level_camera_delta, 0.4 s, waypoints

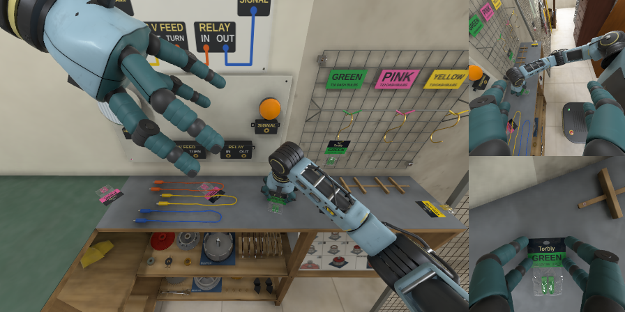R 156 494 431, 11 95 30, 94 0 -34, 51, tips 19 -34 131, 19 33 131, -19 31 132, -19 -30 131. L -34 87 193, 77 63 8, 2 9 -100, 112, tips 19 66 131, 19 -66 131, -19 -66 131, -19 66 131. Base. Head 0 37. Camera 516, 0 61 80, 100 0 0

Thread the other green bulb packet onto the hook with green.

R498509495465500512506t500497500i500504500m500506499r500493499 L500500500 B500500500
